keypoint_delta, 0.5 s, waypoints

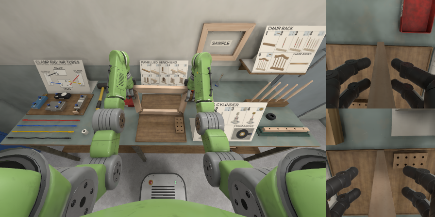R 169 552 504, -8 100 0, 0 0 -100, 66, tips 19 -41 147, 18 41 146, -18 41 147, -18 -40 146. L -206 543 504, 3 100 0, 0 0 100, 29, tips 18 23 147, 18 -23 147, -18 -23 147, -18 23 147. Base. Head 0 54. Camera 782, 0 81 58, 100 0 0

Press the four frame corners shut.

R499515498502500490502500509t500505500i500495500m500495500r500505501 L500515499499499490499499509t500495500i500505500m500506500r500494500 B500500500 E500500
